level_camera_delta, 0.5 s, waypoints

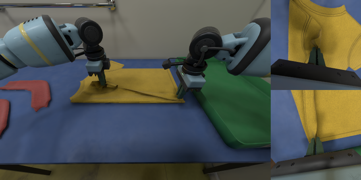R 188 304 276, 0 100 0, 1 0 100, 5. L -150 294 347, -1 100 -1, 0 1 100, 3. Base. Head 0 45. Camera 332, 0 71 71, 100 0 0

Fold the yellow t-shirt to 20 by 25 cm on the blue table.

R501506501500499500502 L500516504500499500497 B500500500 E499500
